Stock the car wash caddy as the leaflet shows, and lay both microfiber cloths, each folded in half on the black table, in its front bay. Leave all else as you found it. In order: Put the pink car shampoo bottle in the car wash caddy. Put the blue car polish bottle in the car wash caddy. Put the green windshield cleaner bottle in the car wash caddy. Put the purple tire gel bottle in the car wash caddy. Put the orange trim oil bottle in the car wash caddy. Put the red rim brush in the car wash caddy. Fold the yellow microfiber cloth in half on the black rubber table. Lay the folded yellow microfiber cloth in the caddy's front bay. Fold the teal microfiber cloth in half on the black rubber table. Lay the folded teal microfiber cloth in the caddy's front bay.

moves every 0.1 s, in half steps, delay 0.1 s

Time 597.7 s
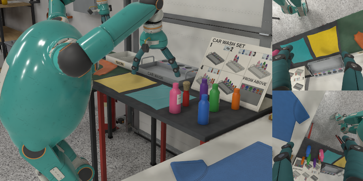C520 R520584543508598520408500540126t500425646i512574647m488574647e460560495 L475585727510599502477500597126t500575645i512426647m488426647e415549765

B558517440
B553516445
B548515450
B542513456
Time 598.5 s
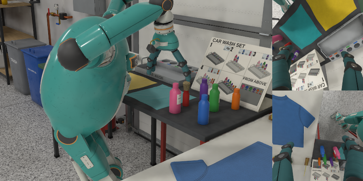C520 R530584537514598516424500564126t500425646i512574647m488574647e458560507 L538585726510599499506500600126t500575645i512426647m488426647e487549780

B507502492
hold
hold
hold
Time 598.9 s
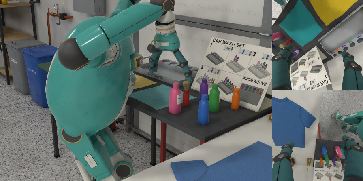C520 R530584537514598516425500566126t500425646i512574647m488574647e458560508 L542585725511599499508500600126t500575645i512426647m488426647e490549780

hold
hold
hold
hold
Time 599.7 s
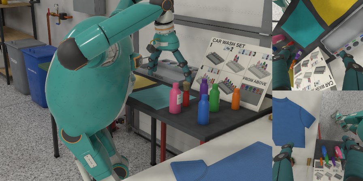C520 R530584537514598516425500566126t500425646i512574647m488574647e458560508 L543588717509600499517500599111t500565646i512437647m488437647e498547778

L503536403500530502500t500493500i500511500m500511500
L505538401500530502500t500495500i500511500m500511500
L505538401500530504500t500495500i500511500m500511500e600486440
L504538399500530504500t500494500i500511500m500511500e598486428
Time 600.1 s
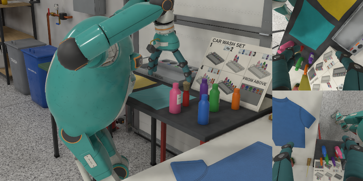C520 R530584537514598516425500566126t500425646i512574647m488574647e458560508 L543596695506600498539499592091t500557646i512449647m488449647e519544768

L504538399500530502500t500492500i500511500m500511500e594492423
L502538399500530502500t500492500i500511500m500511500
L503538401500530504500t500491500i500510500m500510500
L504538399500530504500t500491500i500505500m500505500
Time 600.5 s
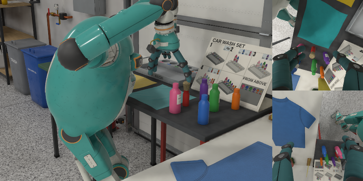C520 R530584537514598516425500566126t500425646i512574647m488574647e458560508 L544605673503600498559499581069t500548646i512462647m488462647e540544749

L505538401502530502500t500491500i500504500m500504500
L503538401502530502500t500491500
L503536407500528502500t500499499i500503499m500503499e543518400
L502532417500526502500t500491498i500509498m500509498e530514414
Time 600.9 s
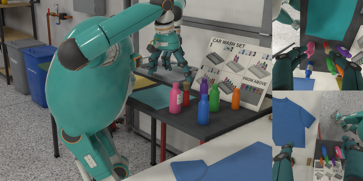C520 R530584537514598516425500566126t500425646i512574647m488574647e458560508 L545613651500600500575500566056t500539646i512466647m488466647e553548726

L501524439500518500500t500497500i500502500m500502500
L502516462500512500500t500490499i500505500m500505500
L502508482t500501501i500496501m500496501
hold
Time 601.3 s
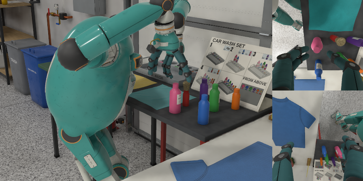C520 R530584537514598516425500566126t500425646i512574647m488574647e458560508 L545617642500600501582500558045t500532645i512470646m488470646e555550715

hold
hold
L504514498t500495500i500505500m500505500
L505530495
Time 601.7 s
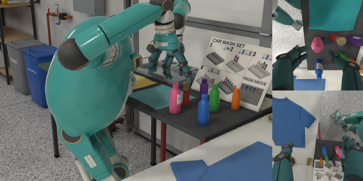C520 R530584537514598516425500566126t500425646i512574647m488574647e458560508 L545618642500600500581500558050t500535646i512467647m488467647e556550715

L505538495t500494500i500505500m500505500
L504536498t500494500i500505500m500505500
L500532500t500494500i500505500m500505500
L498526500t500494500i500505500m500505500
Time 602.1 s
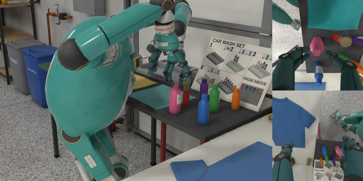C520 R530584537514598516425500566126t500425646i512574647m488574647e458560508 L546626641500600500581500558036t500527646i512474647m488474647e557555714

L500514500t500494500i500505500m500505500
Lt500494500i500505500m500505500
L500500500t500494500i500505500m500505500
Lt500494500i500505500m500505500
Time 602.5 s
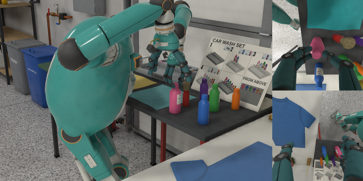C520 R530584537514598516425500566126t500425646i512574647m488574647e458560508 L546628641500600500581500558023t500520646i512479647m488479647e557556714

Lt500494500i500505500m500505500
Lt500499500i500505500m500501500
Lt500500499i500505500
Li500506500
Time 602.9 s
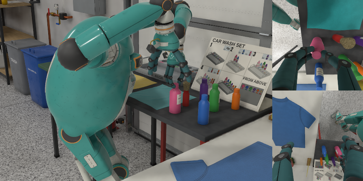C520 R530584537514598516425500566126t500425646i512574647m488574647e458560508 L546628641500600500581500558019t500519646i512485647m488480647e557556714

Lt500492497i500503498m500506498
Lt500482494i500509496m500513496
Lt500478491i500513494m500516494
Lm500516494
Lm500517494
L500498500
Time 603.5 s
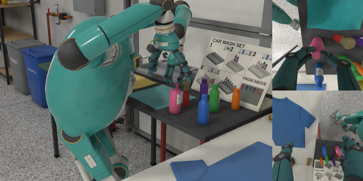C520 R530584537514598516425500566126t500425646i512574647m488574647e458560508 L546628641500600500581500558015t500515645i512486646m488481647e557556714

L500492500
L500482500
L500468500t500479490i500515493m500519493
L500462500t500477488i500517492m500521491
L500472498t500474486i500519491m500523490
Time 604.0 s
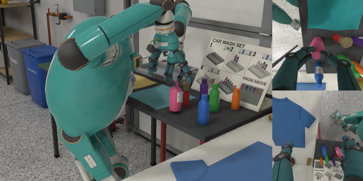C520 R530584537514598516425500566126t500425646i512574647m488574647e458560508 L546623641500600500581500558014t500515645i512486646m488481647e557553714

L500488500
Lt500475487
hold
L500494500
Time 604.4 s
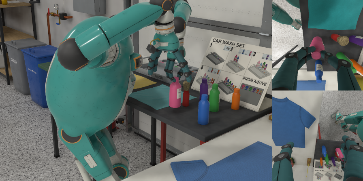C520 R530584537514598516425500566126t500425646i512574647m488574647e458560508 L546621641500600500581500558014t500515645i512486646m488481647e556552714

L500474500
L500452504498502500500
L497440525498506500500
L494442549500514500500
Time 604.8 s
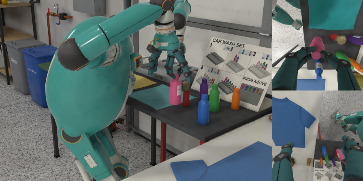C520 R530584537514598516425500566126t500425646i512574647m488574647e458560508 L546614642500600500582500557014t500515645i512486646m488481647e555548718

L493462577500528500500
L492486600500540500500
L489500610500544500500e458510610
L489502612502544500500e449512611
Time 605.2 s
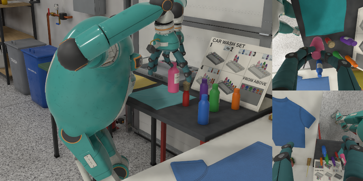C520 R530584537514598516425500566126t500425646i512574647m488574647e458560508 L544608660500600499593500536014t500515645i512486646m488481647e548548739

L489502610502542500500e436512610
L489502610500540500500
L489500610500540500500
L491502612502538500500
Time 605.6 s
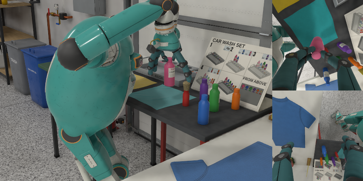C520 R530584537514598516425500566126t500425646i512574647m488574647e458560508 L542608684500600498600500506014t500515645i512486646m488481647e531551763

L493502612502536500500
L495502611502536500500
L497500611502536500500
L499500613502536500500
